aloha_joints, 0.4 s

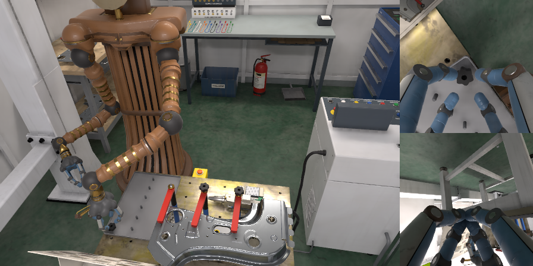R joints 12 -22 20 112 61 -79 -115, 467 -280 -6, 58 58 -58, -7 74 67, 6, tips 0 -14 178, 11 -2 179, 1 11 179, -10 -1 179. L joints 17 74 -102 70 78 -73 152, 752 19 70, 0 0 -100, 9 -100 0, 49, tips 0 34 179, 35 0 179, 0 -34 178, -35 0 179. Torso joints 241. Base. Camera 1513 615 1233, -78 -12 -62, -12 99 -5
[0.293, 1.284, -1.787, 1.218, 1.368, -1.273, 2.651, 0.25, 0.000, 0.034, 0.179, 0.035, 0.000, 0.179, 0.000, -0.034, 0.178, -0.035, 0.000, 0.179, 0.211, -0.386, 0.351, 1.959, 1.071, -1.377, -2.015, 0.03, 0.000, -0.014, 0.178, 0.011, -0.002, 0.179, 0.001, 0.011, 0.179, -0.010, -0.001, 0.179, 0.241, 0.000, 0.000, 0.000]

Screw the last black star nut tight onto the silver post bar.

[0.296, 1.283, -1.788, 1.220, 1.365, -1.272, 2.649, 0.25, 0.000, 0.034, 0.178, 0.034, 0.000, 0.179, 0.000, -0.034, 0.178, -0.035, 0.000, 0.178, 0.211, -0.386, 0.351, 1.959, 1.071, -1.377, -2.015, 0.00, 0.000, -0.012, 0.177, 0.006, -0.003, 0.177, 0.001, 0.008, 0.177, -0.006, 0.000, 0.177, 0.241, 0.000, 0.000, 0.000]
